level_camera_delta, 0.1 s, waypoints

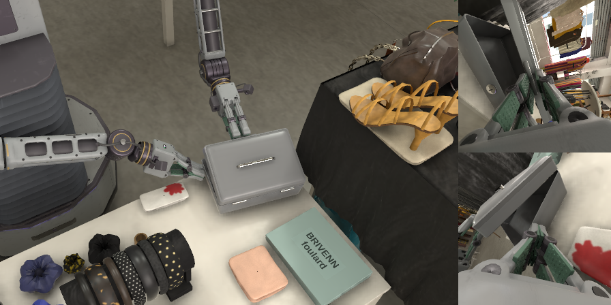R -28 1050 814, 89 45 2, -42 84 -35, 0. L 85 974 897, 32 18 -93, 6 -98 -17, 16. Camera 1096, 4 76 64, 100 -6 0

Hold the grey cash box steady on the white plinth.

R501500501499501500500 L506479493497501499499
